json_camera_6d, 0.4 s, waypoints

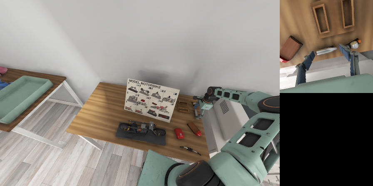R 504 173 874, -1 66 75, 18 -74 65, 100. Base. Camera 803, 0 -65 -76
{"arm": {"position": [0.504, 0.173, 0.874], "rotation": [-0.985, -0.137, 0.110, 0.175, -0.742, 0.647], "gripper": 0.100}, "base": [0.000, 0.000, 0.000]}

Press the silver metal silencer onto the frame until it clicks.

{"arm": {"position": [0.504, 0.174, 0.875], "rotation": [-0.984, -0.136, 0.111, 0.176, -0.744, 0.645], "gripper": 0.069}, "base": [0.000, 0.000, 0.000]}
